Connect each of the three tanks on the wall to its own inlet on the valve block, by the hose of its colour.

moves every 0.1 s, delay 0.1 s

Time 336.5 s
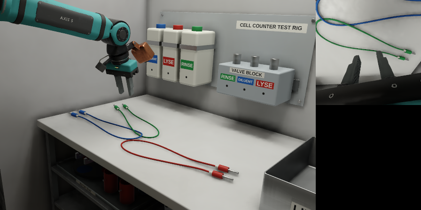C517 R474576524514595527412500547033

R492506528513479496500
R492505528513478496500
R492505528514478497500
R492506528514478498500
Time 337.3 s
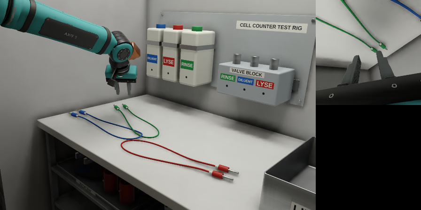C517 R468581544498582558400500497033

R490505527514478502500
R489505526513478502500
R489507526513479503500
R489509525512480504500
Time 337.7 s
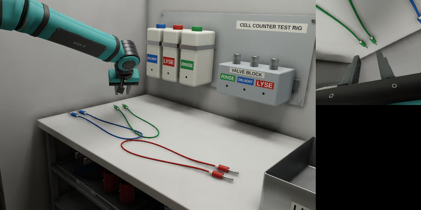C517 R466583551484574566403500476033

R489515523510483504500
R490520521507487503500
R491521516505492502500
R494519511
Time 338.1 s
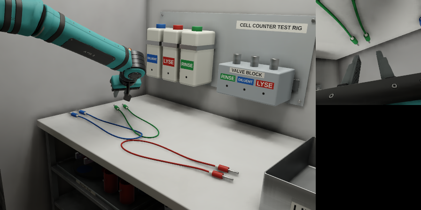C517 R463588559469566569409500459033

R496513506
hold
hold
hold
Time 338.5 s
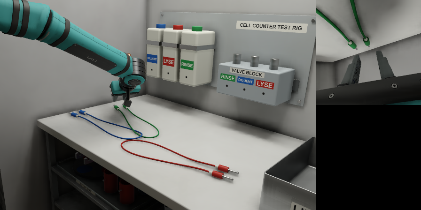C517 R462593561467564569410500457033

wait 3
R500498498
hold
R499497498
hold
R499498499
hold
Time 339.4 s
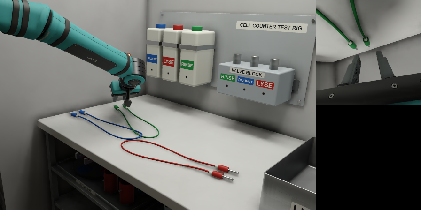C517 R461593561467564569410500457033

hold
R496508508504500502500
R493517516507500504500
R492525520508500504500
R492527518508500504500
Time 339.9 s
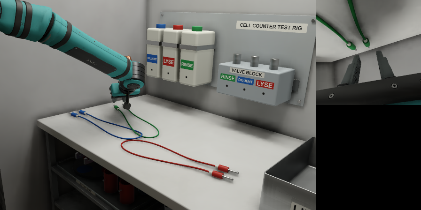C517 R460596564466561572410500457033

R494524512
R496519507
R498512503
hold
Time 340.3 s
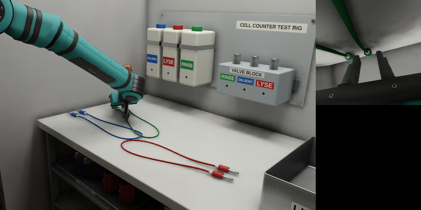C517 R459604569464555575410500457033

R499501499
R499499499500500500466
hold
hold
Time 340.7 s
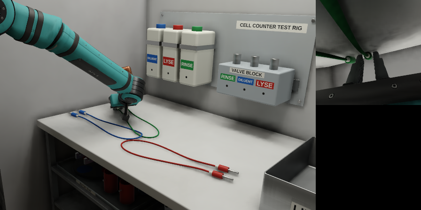C517 R458605569464555575410500457015

hold
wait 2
R500484499
R502468498500501500500
R508453493501506500500
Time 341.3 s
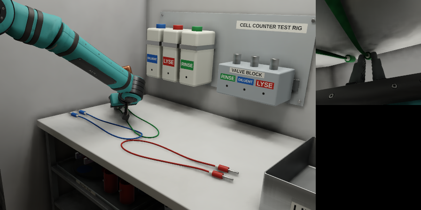C517 R459603569464555575410500457013

R516448488500511500500
R524454482501517500500
R531465478500522500500
R535475475500524500500
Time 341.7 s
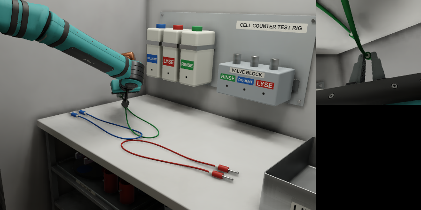C517 R465587564476555580404499472014

R536479474500525499500
R536481474500526499500
R536482473500526499500
R537483473500526499500
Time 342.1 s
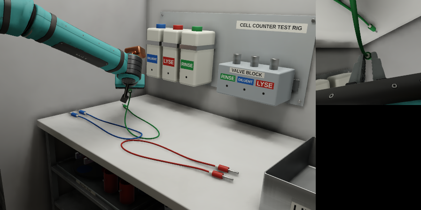C517 R475582557496555583400499495014

R537482473500526499500
R537482472500526499500
R537482471500526500500
R536483471500526500500
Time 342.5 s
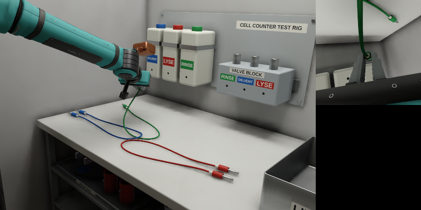C517 R487576549519555581403500523014

R536483471500526499500
R536482471500526499500
R537483473500526499500
R540484478500524499500
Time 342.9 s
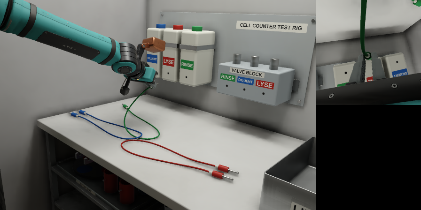C517 R500571538543556571415499553014

R541485486500522499500
R539489498500516499500
R534494509500511499500
R526498514
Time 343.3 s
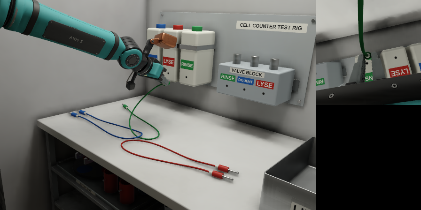C517 R511567536556555562426500567014

R517500513
R509499508
hold
hold
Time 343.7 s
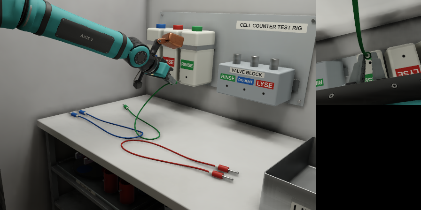C517 R517568540558555560429500570014

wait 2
R503495500
R507491501
R511489503
R512490506
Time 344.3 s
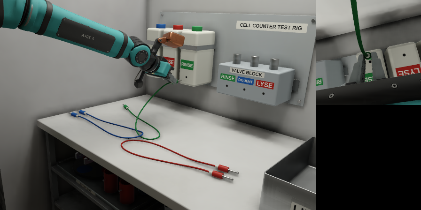C517 R518566540558555560429500570014

R511493507
R510496508
R509498509
R509498510
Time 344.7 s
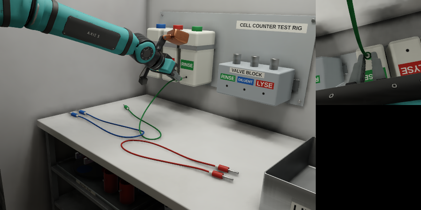C517 R522565542558555560429500570014

R510498510
R510499510501500501500
R509499509505500504500
R509499509510500508500
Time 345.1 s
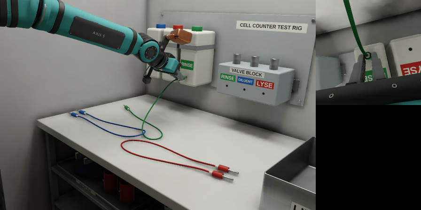C517 R525565545558556560428500570014

R508500507513500511500
R508500507514500511500
R509500509507501504500
R509500509498501496500
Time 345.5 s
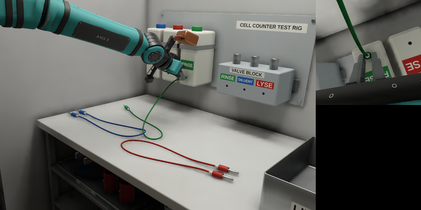C517 R527565547551554567429482568014

R510500511491501489500
R511500512489500486500
R510500511492500488500
hold
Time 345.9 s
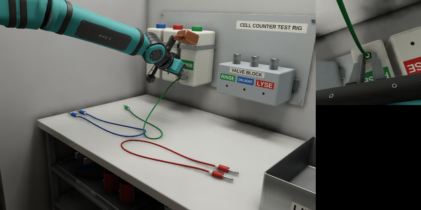C517 R528564548556556561428495570014

hold
hold
hold
hold
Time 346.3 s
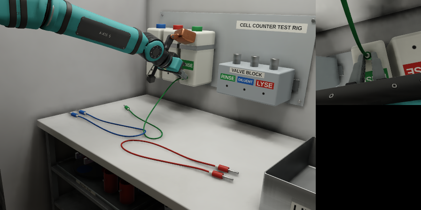C517 R528564549558556560428500570014

R503500502501500499500
R498499498
R497499497
R497499497500500500500
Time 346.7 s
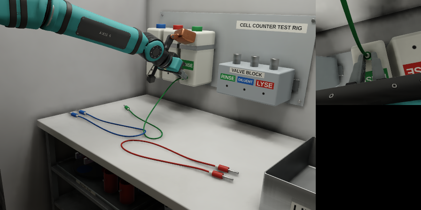C517 R528564549558555560428500570013

hold
hold
hold
hold
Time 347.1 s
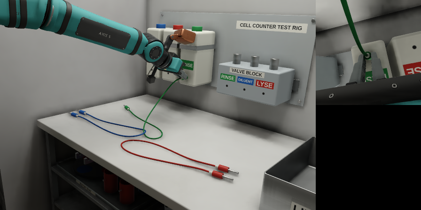C517 R528564549558555560428500570013

R498499497499500500521
hold
hold
hold
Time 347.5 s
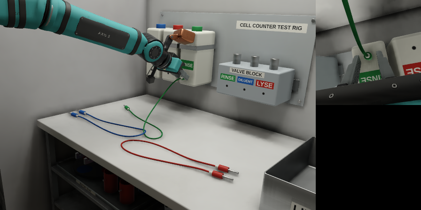C517 R528565548558555560428500570034

R495495495
R487488486
R475482478500498501500
R464479472499495501500
R460485478498491502500
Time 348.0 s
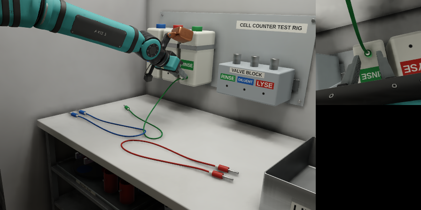C517 R525562545558555560428500569034

R460496490496485503500
R464507503494481505500
R467514511493478505500
R468516515493477505500
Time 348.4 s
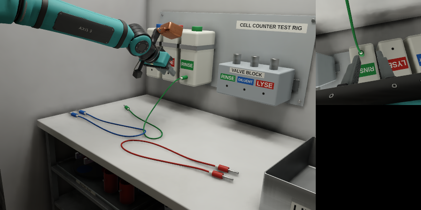C517 R512560541548559565419500559034

R468517516493476504500
R469516516493476503500
R469517516493476503500
R470517515493476503500
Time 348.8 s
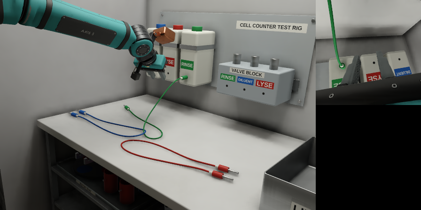C517 R501566546526567569406501534034

R470518514492476502500
R471518514492476502500
R471518514492476501500
R471518514492477501500
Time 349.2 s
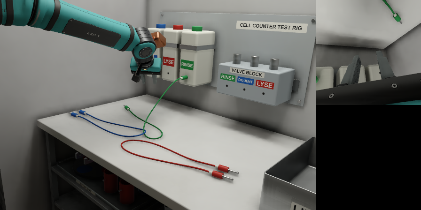C517 R492572551506574567400501508034

R471517513492477500500
R471517512492477499500
R471518513492477499500
R472519513492477499500
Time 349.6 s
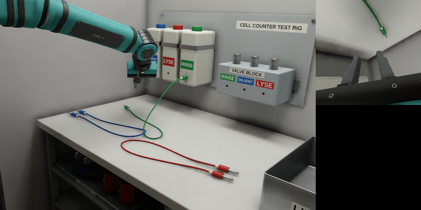C517 R483578556490580560402501483034

R474522513493479499500
R477525513494483499500
R482526513496488499500
R487525511498492499500
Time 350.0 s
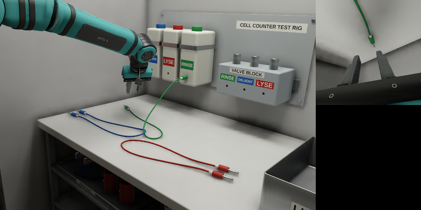C517 R476585560480584551407500463034

R492520508
R495513504
R498507501
R499503500
